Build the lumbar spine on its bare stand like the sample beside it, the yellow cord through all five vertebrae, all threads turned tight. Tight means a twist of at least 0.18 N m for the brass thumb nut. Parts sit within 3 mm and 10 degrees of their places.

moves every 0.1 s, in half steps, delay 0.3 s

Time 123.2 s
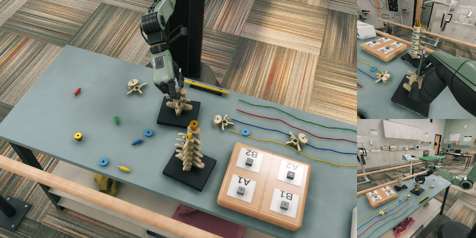C554 R499743458544589488482496402014t523533629i523578631m508554575r486552567e489715578

R482468491t500496500i500505500m500499506r500498505
R458470472500504503500t499493500i499508500m500499507r500496508
R435480454500508503500t499493500i499509500m500501508r500497509
R421490442502510504500i499506499m500500507r500499507
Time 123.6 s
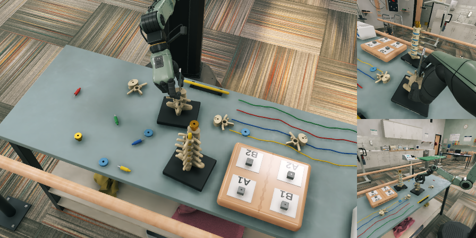C554 R498741458544589488482496402017t523531629i523579631m508554575r486552567e488714577

R413496439502512504500t500499499m500499506r500500505
R413496439501512506500m500499505
R415496440501512506500r500500502
R414494437501514506500
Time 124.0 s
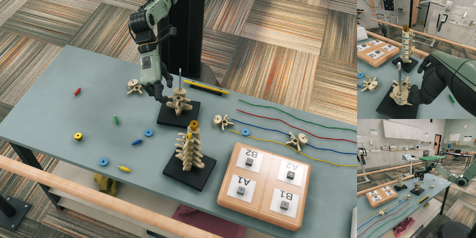C554 R485737449542590487477496403029t522523629i522588631m508554584r486549576e484711567

R414496437501514506500
R414496437501514506500
R413494439502516507500
R415494440502518507500
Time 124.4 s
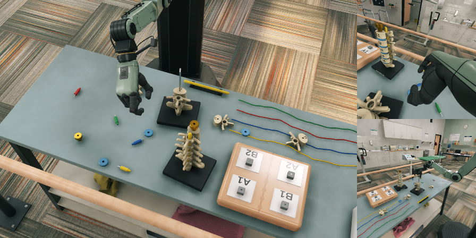C554 R466736435538591484469497405028t522524628i522589630m508553589r486549579e477705553

R413494442501518506500
R413492442501520506500
R415492443501522506500
R427492450499522504500
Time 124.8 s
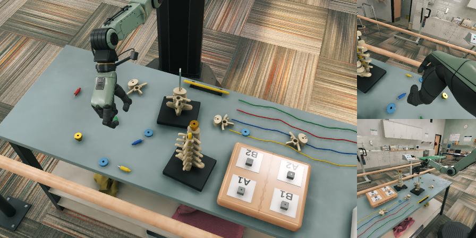C554 R447735421533593482459498409028t522524628i522589630m508553589r486549580e468694539

R443494463499518504500
R468496480500512503500
R491498493
hold
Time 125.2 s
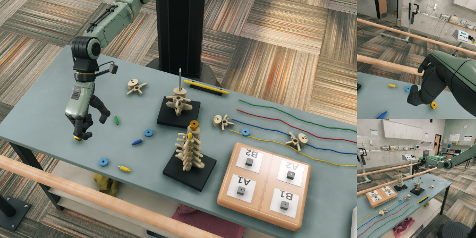C554 R429733409528594479446498416028t522524628i522589630m508553589r486549580e460680527

R503502500499500502500
hold
R500508500e502510501
R500520500e500522500
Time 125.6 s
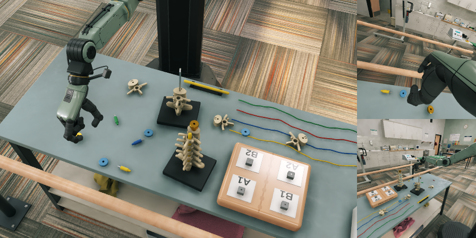C554 R424733406526594478441497419028t522524628i522589630m508553589r486549580e458675524

R500534500e500536500
R501544498e500542500
R500554500e500542500
R500550500e500540500
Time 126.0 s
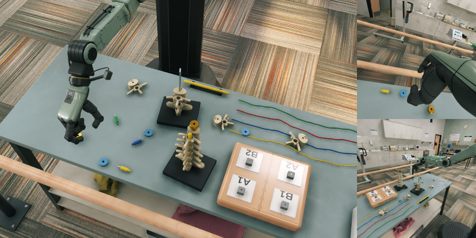C554 R424735406526594478442497419028t522524628i522589630m508553589r486549580e459678524

R500542500e500542500
R500540500e500542500
R500540500e500542500
R500540500e500542500
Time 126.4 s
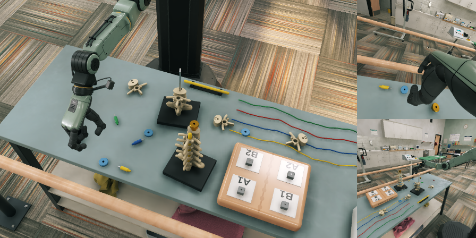C554 R424746406526594478442497419028t522524628i522589630m508553589r486549580e459687524

R500540500e500542500
R500540500e500542500
R500538500e500542500
R500532500e502544501
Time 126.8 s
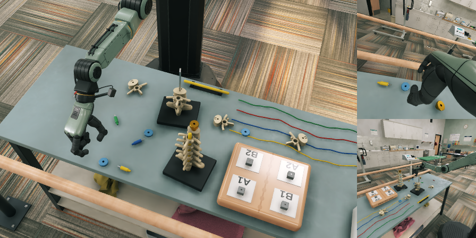C554 R424755406526594478442497419028t522524628i522589630m508553589r486549580e459696524

R500522500e502536501
Re502516501
hold
hold
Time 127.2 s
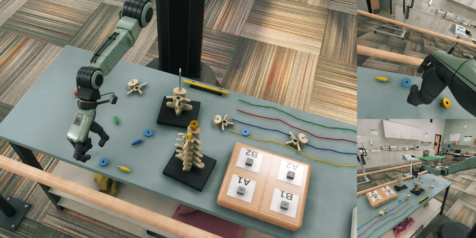C554 R424764406526594478441497419028t522524628i522589630m508553589r486549580e459706524

hold
hold
R517514488
R533528478
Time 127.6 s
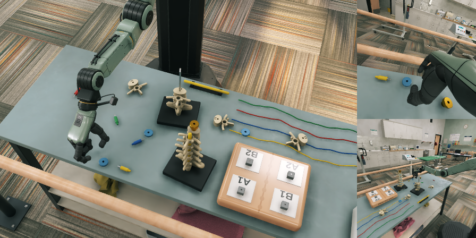C554 R424765406526594477441497419028t522524628i522589630m508553589r486549580e459708524

R532536479
R520538488
R509532495
R503526500
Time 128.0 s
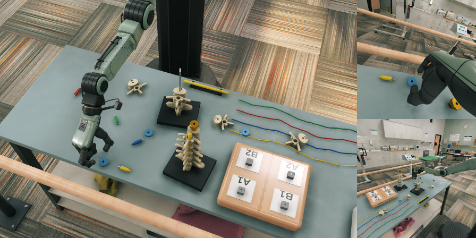C554 R429769403526594478442497419028t522524628i522589630m508553589r486549580e460706522

R500514500
Rt499500501
hold
R500506500
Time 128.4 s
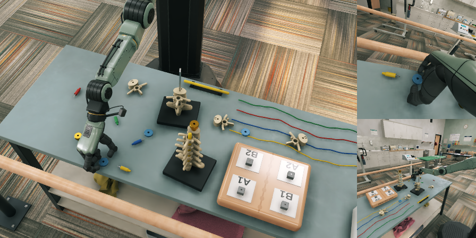C554 R430775402526594477442497419028t523524628i522589630m508553589r486549580e460702519

Rt499501501i500499500
Rt500505500i501495500
hold
Rt500505500i501495500
Ri500495501
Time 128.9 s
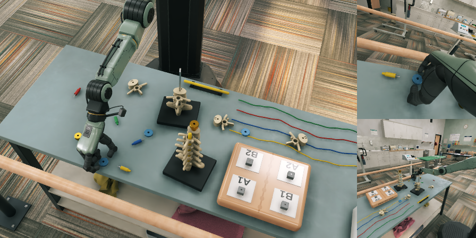C554 R430774401526594478441497419028t523524628i522589630m508553589r486549580e460701518

hold
Rt499502501i500495500
Rt499503501i501495500
Ri501495500
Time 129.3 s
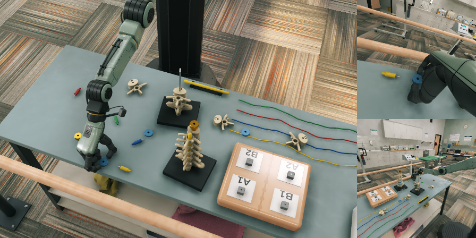C554 R430775401526594478441497419020t523528628i523583630m508553589r486549580e460701518

Rt499504500i500495500
Rt499501500i500498499
Rt500503499i501497498m500500498r500500498
Rm500499496r500500496
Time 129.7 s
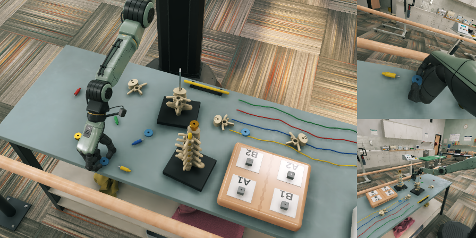C554 R430774401526594478441497419015t523531629i524577631m508553589r486549580e460701518

Rt500504499i501495498
Rt499503499m500500496r500500496
hold
hold
R502504501t499504499i501493498m500500497r500501498e500498503
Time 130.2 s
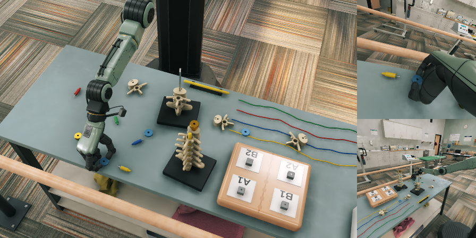C554 R430774401526594477441497419013t523532629i524577631m508552586r486549576e460701518

R502492501e500486503
R502476501t500505498i501492497m500500497r500501497e500472503
R499458502m500501497r500501497e502468504
R499448502t500503498i501494497m500500497r500501497e502470507
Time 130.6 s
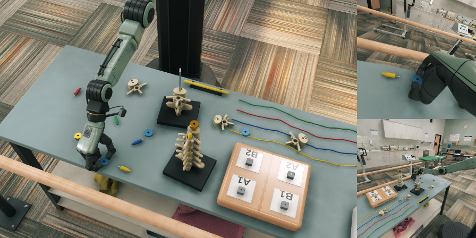C554 R430774401526594477441497419013t523533629i524577631m508553583r486549574e460701518

R500454500i501495498m500501498e502468504
R500464500t499502498e500464500
R500468500e500462500
R500466500r500500501e500462500
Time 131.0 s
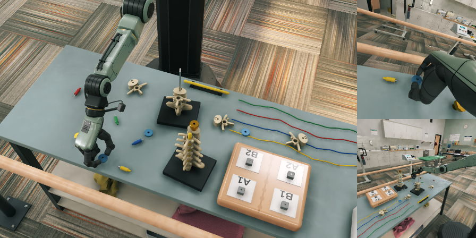C554 R430766402526594477441497419013t523533629i523577631m508553579r486551570e461695519

R500462500e500464500
R500462500e500464500
R500464500e500464500
R500472500e498460499
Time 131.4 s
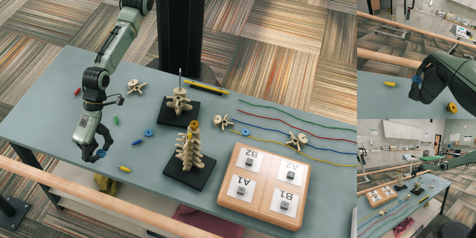C554 R430758402526594478442497419013t523533629i524577632m508554578r486551569e461687519

R500484500e498462496
Re500478497
hold
hold
